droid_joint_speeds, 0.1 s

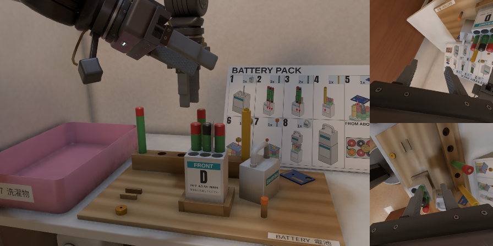R joints 92 27 -118 97 -62 -2 -90, 516 -220 1030, 0 0 -100, 94 -35 0, 40. L joints 72 -10 -112 116 -10 -59 -72, 291 -248 1129, 28 -82 -50, 87 43 -22, 60. Torso joints 943. Camera -197 -267 1178, 96 8 -27, 7 -100 -4

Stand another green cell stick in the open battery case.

[-0.11, -0.56, 0.16, -0.93, -0.12, 0.35, 0.45, 0.63, 0.00, 0.01, -0.01, 0.01, 0.02, 0.01, -0.01, 0.45, 0.000]
